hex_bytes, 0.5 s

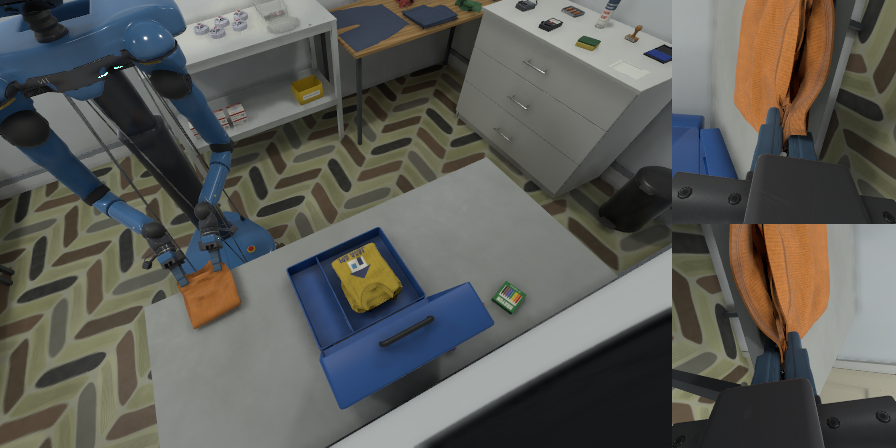R -636 1013 441, 51 46 -73, 19 -89 -42, 8. L -522 1012 496, 23 46 -86, -20 88 42, 9. Base. Camera 1823, -6 83 55, 100 8 0

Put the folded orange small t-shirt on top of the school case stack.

80B88A7D9890802817F087F67757D379480A7DEF25800800800
